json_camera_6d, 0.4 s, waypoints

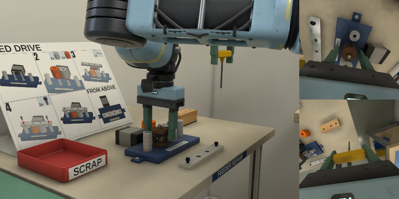R 233 -127 1103, -1 98 18, 70 -13 71, 79. L 25 84 857, -1 98 19, -81 -12 57, 60. Base. Camera 289, 0 -98 -19
{"right": {"position": [0.233, -0.127, 1.103], "rotation": [-0.717, -0.133, 0.684, 0.697, -0.126, 0.706], "gripper": 0.079}, "left": {"position": [0.025, 0.084, 0.857], "rotation": [-0.586, 0.150, -0.797, -0.811, -0.121, 0.573], "gripper": 0.060}, "base": [0.000, 0.000, 0.000]}

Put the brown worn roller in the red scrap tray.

{"right": {"position": [0.233, -0.127, 1.102], "rotation": [-0.717, -0.134, 0.684, 0.697, -0.126, 0.706], "gripper": 0.069}, "left": {"position": [0.026, 0.084, 0.857], "rotation": [-0.590, 0.150, -0.794, -0.808, -0.123, 0.577], "gripper": 0.015}, "base": [0.000, 0.000, 0.000]}
